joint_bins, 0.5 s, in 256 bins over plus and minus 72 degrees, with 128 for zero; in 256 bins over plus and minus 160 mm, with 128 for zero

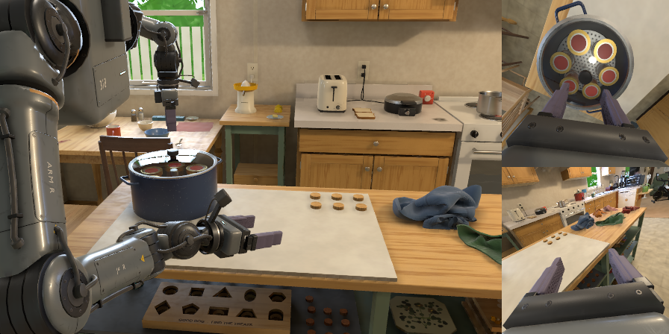R joints 12 39 -84 113 42 -13 -158, 376 -2 203, 79 58 -21, 59 -80 0, 84. L joints 74 134 -95 131 -70 -2 -81, 97 554 295, 0 0 -100, 22 -97 0, 59. Torso joints 710. Base. Camera 342 -867 665, 1 94 -34, 100 -1 0

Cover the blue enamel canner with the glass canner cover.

done
